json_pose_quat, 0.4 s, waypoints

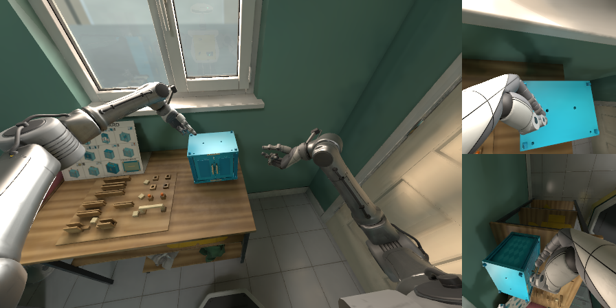R 614 -215 256, 56 83 -4, -2 -3 -100, 7, tips 16 33 134, 17 68 136, 7 47 80, -11 43 71. L 760 94 274, -47 -68 -56, -71 -9 70, 0, tips 17 -42 134, 19 -54 135, 7 -47 73, -11 -44 65. Base. Head -7 42. Camera 139 -10 694, 73 -9 -68, -12 -99 0
{"right": {"position": [0.614, -0.215, 0.256], "rotation": [0.664, -0.688, 0.211, -0.204], "gripper": 0.007, "thumb": [0.016, 0.033, 0.134], "index": [0.017, 0.068, 0.136], "middle": [0.007, 0.047, 0.080], "ring": [-0.011, 0.043, 0.071]}, "left": {"position": [0.760, 0.094, 0.274], "rotation": [0.468, 0.738, -0.486, -0.008], "gripper": 0.000, "thumb": [0.017, -0.042, 0.134], "index": [0.019, -0.054, 0.135], "middle": [0.007, -0.047, 0.073], "ring": [-0.011, -0.044, 0.065]}, "base": [0.000, 0.000, 0.000], "head": [-0.118, 0.738]}

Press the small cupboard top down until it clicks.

{"right": {"position": [0.614, -0.216, 0.255], "gripper": 0.008}, "left": {"position": [0.760, 0.075, 0.273], "rotation": [0.373, 0.702, -0.607, -0.006], "thumb": [0.018, -0.046, 0.133], "index": [0.019, -0.051, 0.135], "middle": [0.007, -0.048, 0.074]}}
